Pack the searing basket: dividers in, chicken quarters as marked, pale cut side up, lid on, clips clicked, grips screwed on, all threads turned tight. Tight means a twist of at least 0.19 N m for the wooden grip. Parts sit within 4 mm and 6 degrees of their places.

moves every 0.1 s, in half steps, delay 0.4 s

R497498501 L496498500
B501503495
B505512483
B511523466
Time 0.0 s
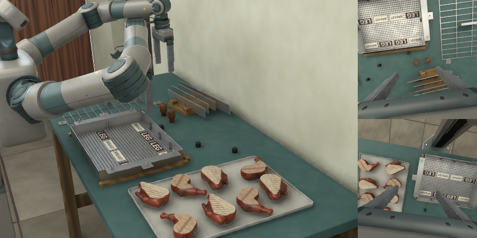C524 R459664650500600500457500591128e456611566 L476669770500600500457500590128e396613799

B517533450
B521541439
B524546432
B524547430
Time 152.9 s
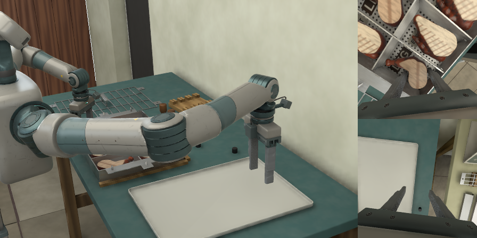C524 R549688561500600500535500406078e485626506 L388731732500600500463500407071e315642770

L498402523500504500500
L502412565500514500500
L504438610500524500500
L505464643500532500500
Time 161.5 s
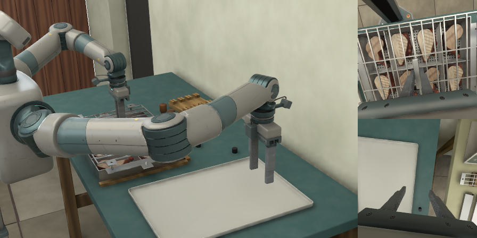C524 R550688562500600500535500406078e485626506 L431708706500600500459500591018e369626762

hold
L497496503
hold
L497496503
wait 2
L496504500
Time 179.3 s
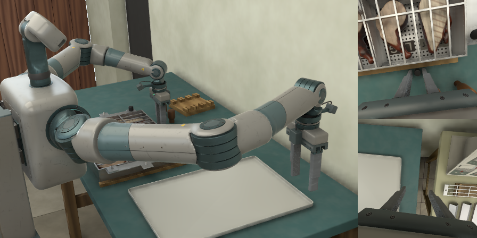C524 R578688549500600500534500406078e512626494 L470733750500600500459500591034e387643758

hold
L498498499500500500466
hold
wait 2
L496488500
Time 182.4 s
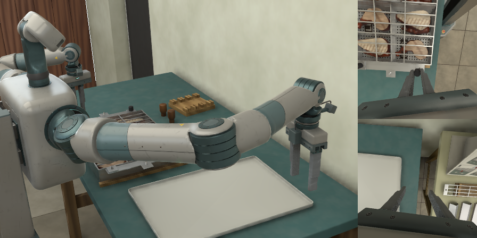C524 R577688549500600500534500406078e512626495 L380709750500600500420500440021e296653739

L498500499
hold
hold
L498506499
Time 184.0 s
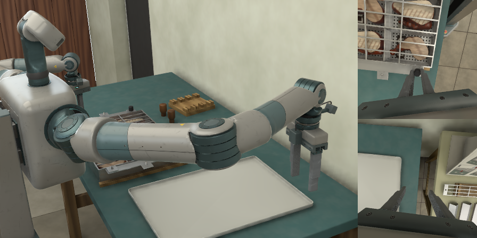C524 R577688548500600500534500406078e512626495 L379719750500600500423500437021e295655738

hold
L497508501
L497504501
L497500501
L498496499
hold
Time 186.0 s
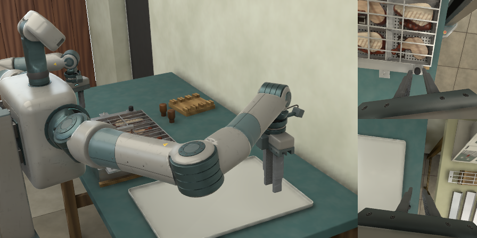C524 R551687543501600500536499407034e501632478 L379714750500600500423500437035e295654738

R378556472 L498458499
R406582478 L498478499
R433598484500498504500e446548472 L498490499
R457604489
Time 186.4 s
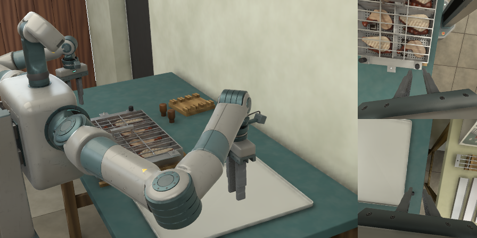C524 R526688537502600500539499408034e488642466 L379699750500600500423500437035e297653740

R472602494
R482594496
R488578498
R494558498
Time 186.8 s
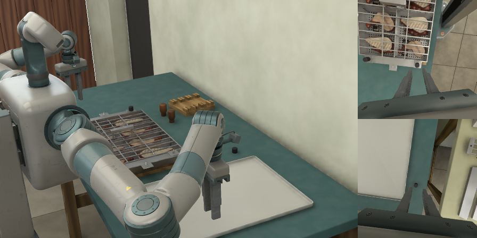C524 R511702533501600499540499409034e477651458 L379695750500600500423500437035e298652741

R498538499
R499520497
hold
hold
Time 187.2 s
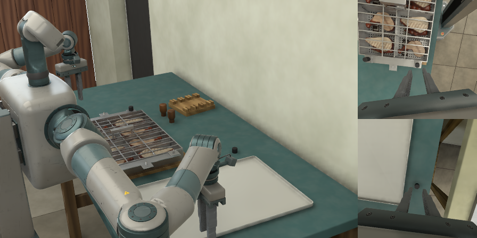C524 R508718533500600500541500409034e472655456 L379695750500600500423500437035e298652741

R498500499
hold
hold
R498514499
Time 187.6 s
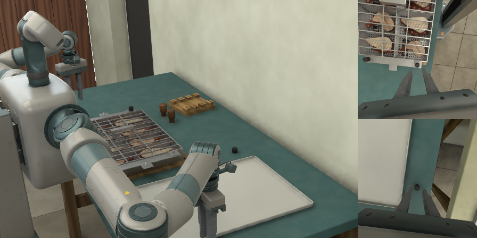C524 R508722533500600500541500409034e472655456 L379695750500600500423500437035e298652741

R497530501
R497548501
R497554501
R497548501
R497534501
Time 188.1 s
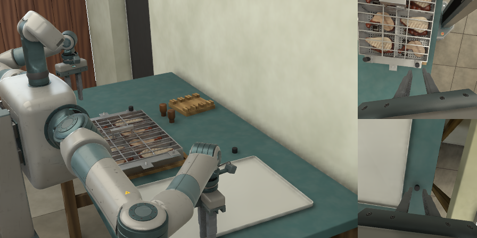C524 R508723533500600500541500409034e472655456 L379695750500600500423500437035e298652741

R498518499
hold
hold
hold
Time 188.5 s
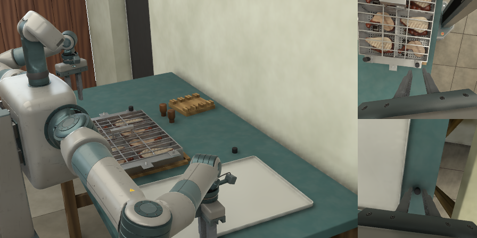C524 R508732533500600500541500409034e473654457 L379695750500600500423500437035e298652741

hold
hold
hold
R501500498
hold
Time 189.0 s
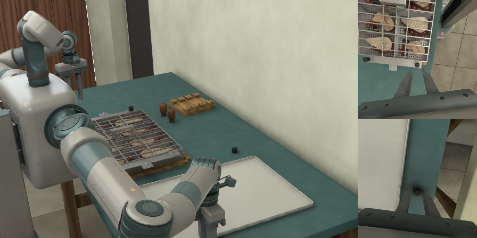C524 R508733533500600500541500409034e473654457 L379695750500600500423500437035e298652741

hold
hold
R498498499500500500466
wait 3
R499496497
R499480497
R498458499
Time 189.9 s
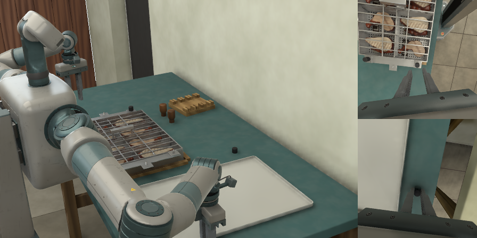C524 R508733533500600500541500409021e473654457 L379695750500600500423500437035e298652741

R498424499
R499398504
R497384525 L498498499
R494388556
R493408595
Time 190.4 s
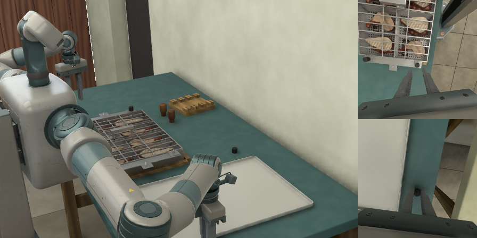C524 R508729533500600500541500409021e472654456 L379695750500600500423500437035e298652741

R492434627
R490464650
R490484660e640410639
R486494665e631416653
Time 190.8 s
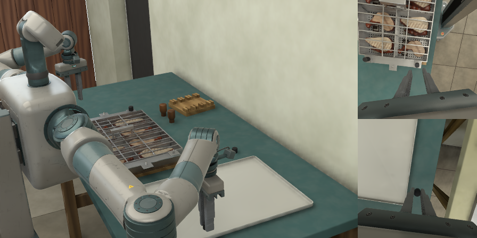C524 R508711538500600500541500409021e476651458 L379695750500600500423500437035e298652741

R482498664e617420669
R472500662e602432680
R460500660e587446686
R443500656e571452688
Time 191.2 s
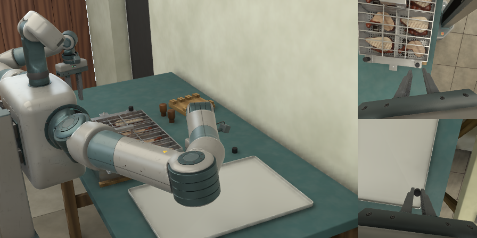C524 R507705563500600499541499409021e499637476 L379695750500600500422500437035e298652741

R424500647e554460688
R404500633e537462688
R387500620e523466687
R371498602
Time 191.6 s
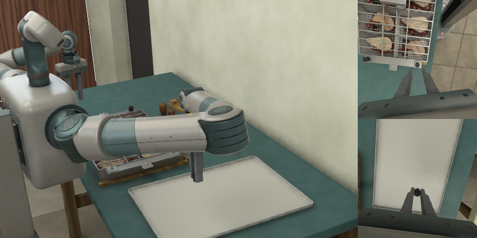C524 R501704594500600499541499409021e521622514 L379695750500600500423500437035e298652741

R359500587
R350500571
R345500562e463476687
R343500557e448474688
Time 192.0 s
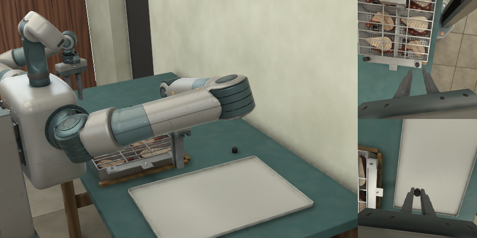C524 R483704616501600499541499409021e526615547 L379695750500600500423500437035e298652741

R343500555e431478686
R353506552e424488672
R366516546
R393530535
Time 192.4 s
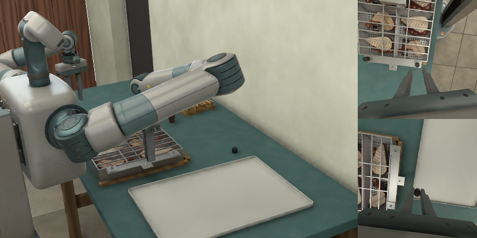C524 R461704627501600499541499409021e523612571 L379695750500600500423500437035e298652741

R423540525
R455540513
R479534505
R494520500
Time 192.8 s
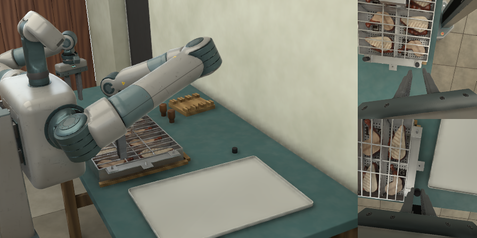C524 R437706636501600499541499409021e510608602 L379695750500600500423500437035e298652741

hold
hold
R499500497
hold
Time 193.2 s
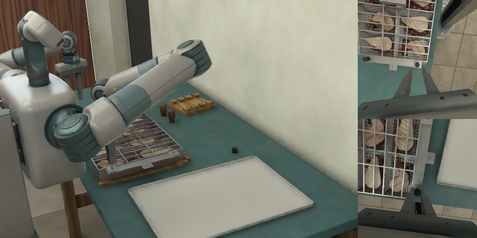C524 R429713639500600500541500409021e504613615 L379695750500600500422500437035e298652741

hold
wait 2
R500498496
hold
hold
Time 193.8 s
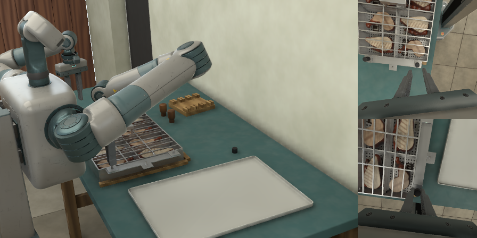C524 R429714639500600500541500409021e504614615 L379695750500600500423500437035e298652741

hold
R499506497
R499514497
R499520497
R499520497
R499524497
R499526497
R499528497
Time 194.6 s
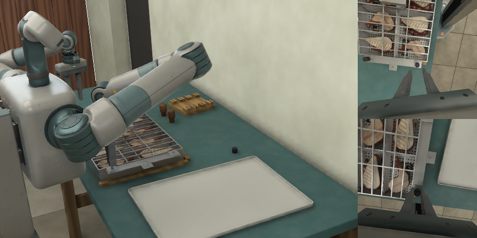C524 R429715639500600500541500409021e504616616 L379695750500600500423500437035e298652741

R499524497
R500520496e495512509
R500512496
R500510496
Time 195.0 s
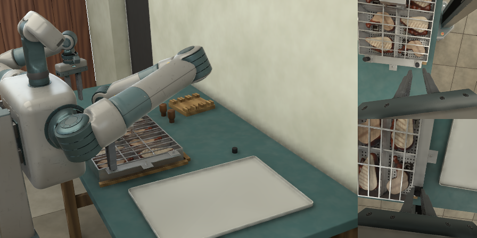C524 R429719639500600500541500409021e504619617 L379695750500600500423500437035e298652741

hold
hold
R500508496
R500506496
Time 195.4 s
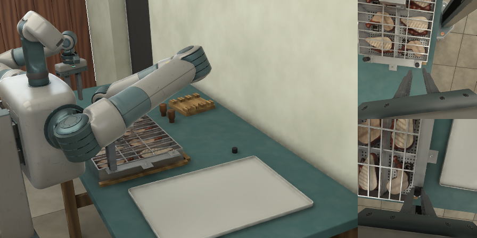C524 R429719639500600500541500409021e504619617 L379695750500600500423500437035e298652741

R500502496
R500498496
R500496496
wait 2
R500498496500500500514
R500500496
R500502496
R499498497
R498480499
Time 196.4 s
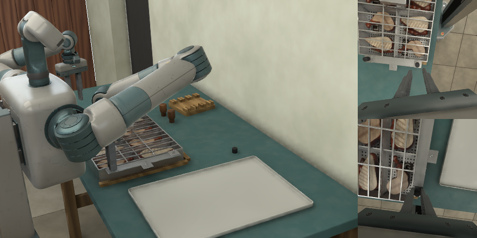C524 R429719639500600500541500409021e504618617 L379695750500600500422500437035e298652741

R504458501
R526436510501494498500
R555426518500488500500
R590438533500480500500
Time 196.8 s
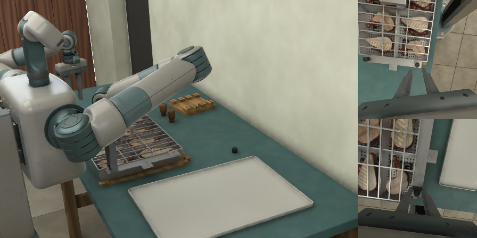C524 R429719639500600500541500409035e504619617 L379695750500600500422500437035e298652741

R618460545500474500500e557496408
R636482552500470500500e553512415
R645492558500470500500
R647496558501468498500
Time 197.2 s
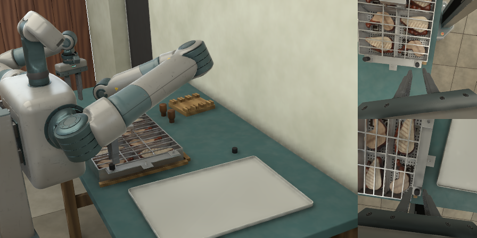C524 R432710641500600500543500410035e506612612 L379695750500600500423500437035e298652741

R647498558501468498500
R648500557501466498500
R648500557501468498500
R649500559503468499500
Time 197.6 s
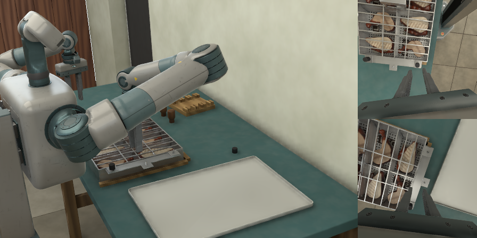C524 R457705651499600499559500419035e517614593 L379695750500600500423500437035e298652741

R648500561503468499500e508526496
R648500561503466497500e504528508
R649498559501466496500e499528521
R647498558501466496500e495532532
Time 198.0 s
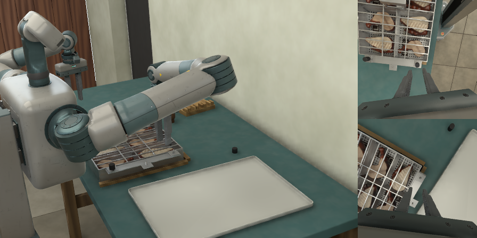C524 R482705661499600499573500432035e521621587 L379695750500600500423500437035e298652741

R646500560501468498500
R644506560501468498500
R639514558503470497500
R620534551503472497500
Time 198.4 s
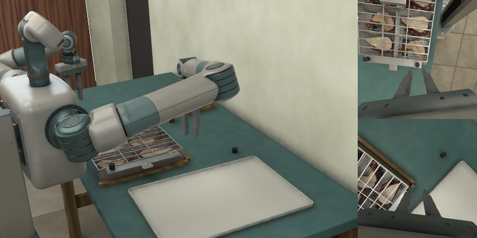C524 R504705670499600500584501445035e522624588 L379695750500600500423500437035e298652741

R598554540501478496500
R565570526501484496500
R539572516501490496500
R516558508
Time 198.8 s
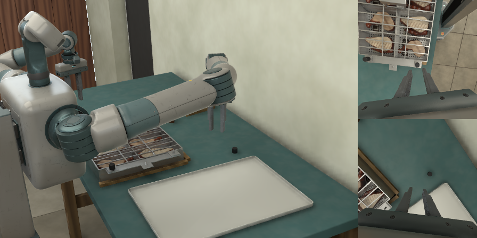C524 R529706680499600499592501462035e520631596 L379695750500600500423500437035e298652740

R505540504
R498520499
hold
hold
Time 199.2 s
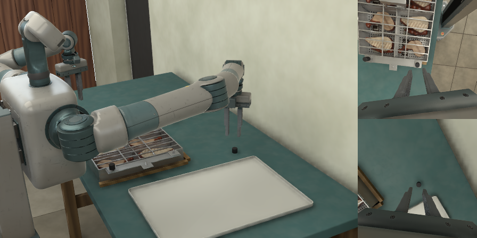C524 R544718686499600500596501472035e516642606 L379695750500600500423500437035e298652740

hold
hold
hold
R501514498
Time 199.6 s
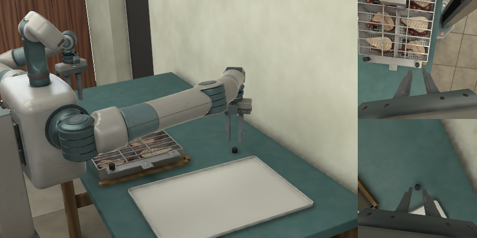C524 R544722686500600500596500473035e516643606 L379695750500600500422500437035e298652740

R501530498
R501550498
R501556498
R501548496
R500532496
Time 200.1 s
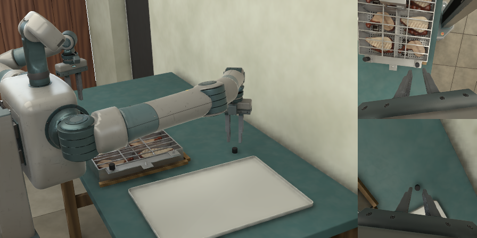C524 R544724687500600500596500472035e516645606 L379695750500600500423500437035e298652740

R500516496
hold
hold
hold
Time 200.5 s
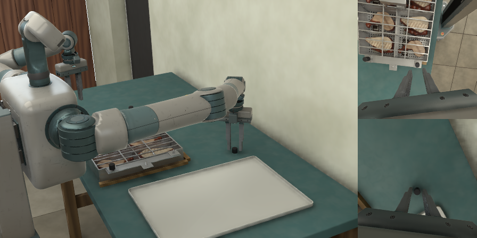C524 R544732687500600500596500473035e515649607 L379695750500600500423500437035e298652740

R499498497500500500465
hold
hold
hold
R497494497
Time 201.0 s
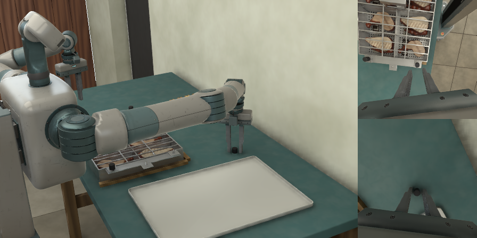C524 R544733687500600500596500473035e515650607 L379695750500600500423500437035e298652740

R497478497
R499456497
R500422496
R496394494500498500500
R475380487500490500500
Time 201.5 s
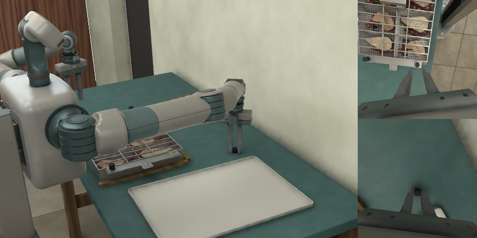C524 R544733687500600500596500473021e515650608 L379695750500600500423500437035e298652740

R448382479500478500500
R409406462500460500500
R380434449499446502500e524442434
R358466441499436502500
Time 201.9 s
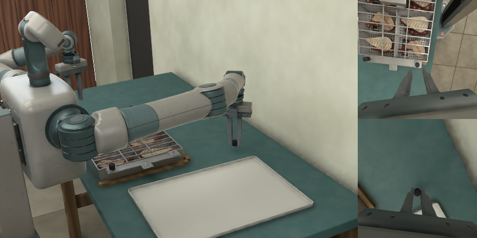C524 R544720687500600500596500473021e516641605 L379695750500600500423500437035e298652740

R346484437499432504500
R343498436499428504500
R342500437499428504500
R351508441499432502500
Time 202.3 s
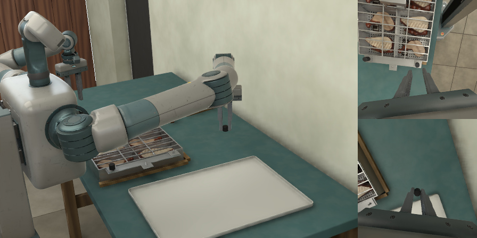C524 R532706682501600501600499492021e520632597 L379695750500600500423500437035e298652740

R365516444497440501500e500498500
R391532454497452501500
R421542466499464504500
R452544480499478504500
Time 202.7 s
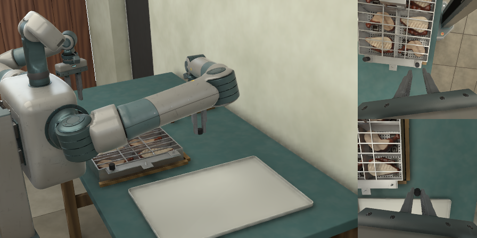C524 R506704672501600501595499532021e523628588 L379695750500600500423500437035e298652740

R478536490
R491520495
R497510497
hold
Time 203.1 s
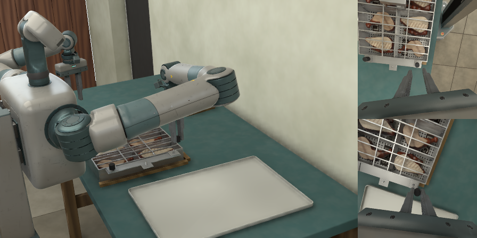C524 R487708664501600500580499559021e523628588 L379695750500600500423500437035e298652741

hold
hold
hold
R501504498
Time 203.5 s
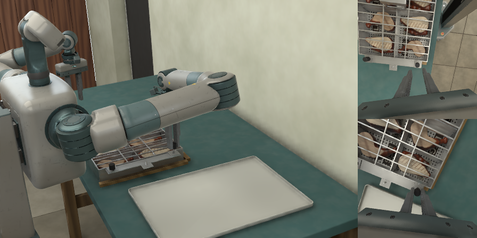C524 R484713663500600500578500563021e523631589 L379695750500600500422500437035e298652741

R501512498
R499518497
R499520497
R499524497
R500528496
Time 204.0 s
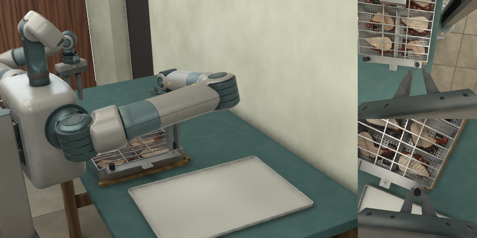C524 R484714663500600500578500563021e523632589 L379695750500600500423500437035e298652740

R500528496
R500524496
R500518496
R500512496500500500500
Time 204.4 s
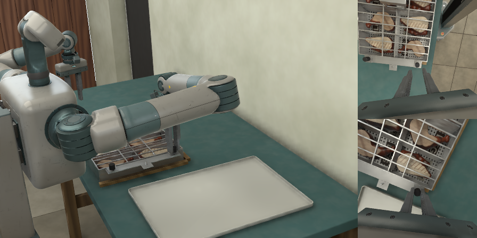C524 R484719664500600500578500563021e523635590 L379695750500600500423500437035e298652740

R500510496
hold
hold
hold
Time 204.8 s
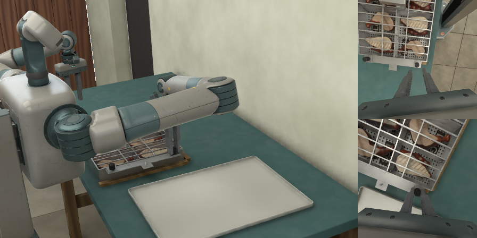C524 R484719664500600500578500563021e523635590 L378695750500600500423500437035e298652741

R500508496
R500504496
R500500496
R500496496
hold
R500494496
hold
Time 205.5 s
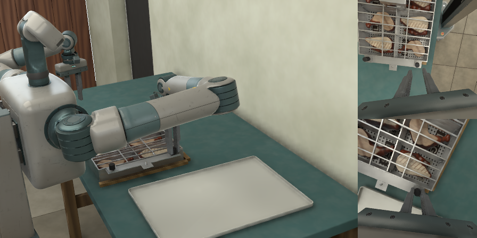C524 R484719664500600500578500563021e523635590 L379695750500600500423500437035e298652741

hold
R500498496500500500513 L520498499500494500511
R500500496 L545498504500486500500
L589498512500472500500
R501498498 L627498521500460500500
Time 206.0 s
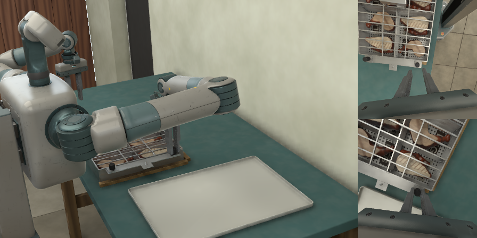C524 R484719664500600500578500563021e523635589 L379695750500600500423500437035e298652741

R501480498 L654498527502452501500
R504456495 L665498527502448501500e651434564
R512430473 L668498526503446499500e655436553
R526416446 L668496526503446499500e658440541
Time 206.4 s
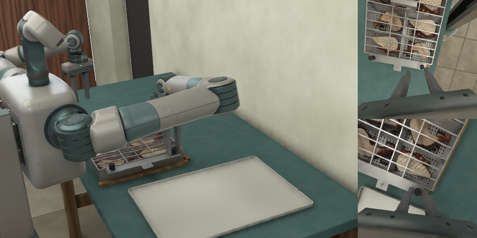C524 R484719663500600500578500563034e523635589 L388695751500600499429500429046e303648744

R544418414 L668494526503446497500e662448530
R560432390e523460379 L669496526503446499500e666456519
R570448373e522472359 L669496526501446498500e670464507
R576458364e516482348 L669498526501446498500e669472498
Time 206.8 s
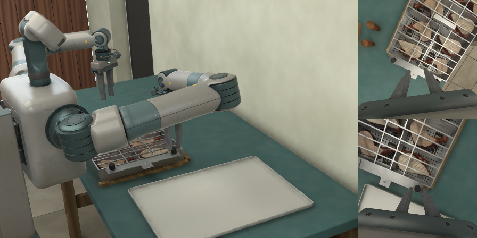C524 R486709661500600500578500563034e524629585 L419695757499600499457499410046e335635757

R575464359e509494341 L669500528503446497500e669478486
R575464359e499498342 L662506528503448497500
R575464359e489504345 L647526524503452497500
R575464359e480506347 L625548520503460499500
